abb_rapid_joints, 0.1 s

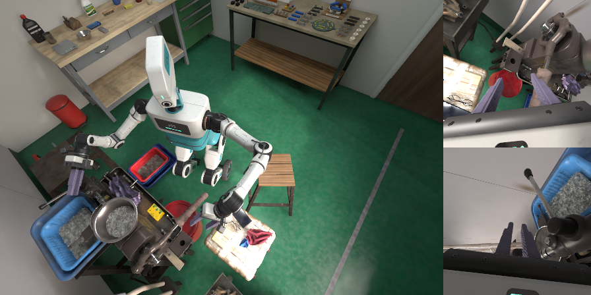R joints 47 35 -5 113 42 -79 97, 633 -284 328, 93 22 -30, -28 -13 -95, 20. L joints 108 64 -93 79 -60 75 30, 570 322 235, 35 -52 -78, 15 -79 59, 70. Torso joints 199. Base. Camera 673 532 1175, -47 -22 -85, -32 95 -7
T_ROB_R: MoveAbsJ [47.0,34.9,-4.7,113.0,41.7,-78.7,96.7], vmax, fine, tool0;
T_ROB_R: g_MoveTo 20.2;
T_ROB_L: MoveAbsJ [108.5,64.2,-93.2,78.8,-59.7,75.0,30.2], vmax, fine, tool0;
T_ROB_L: g_MoveTo 69.8;
Set_torso [199.4];
Set_base [0.0,0.0,0.0];

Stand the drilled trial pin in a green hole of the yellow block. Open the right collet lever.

T_ROB_R: MoveAbsJ [49.1,28.3,-12.4,118.6,28.0,-86.7,110.8], vmax, fine, tool0;
T_ROB_L: MoveAbsJ [110.9,66.0,-90.5,80.4,-58.3,80.6,24.3], vmax, fine, tool0;
Set_base [-0.1,0.0,0.0];
